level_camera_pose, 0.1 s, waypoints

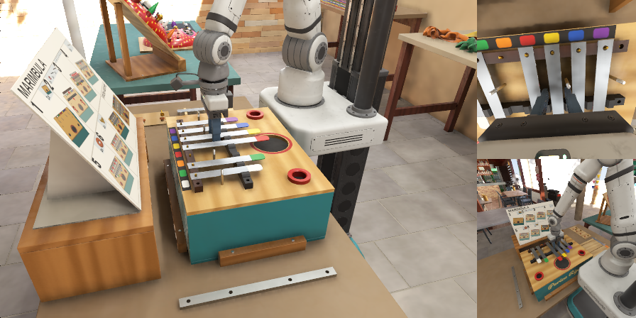R -56 439 810, 0 100 0, -26 0 97, 32. Base. Camera 609, 1 53 85, 100 -1 0
R486610453500600500474500597032 B500500500

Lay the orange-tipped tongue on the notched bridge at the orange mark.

R486605453 B499500500
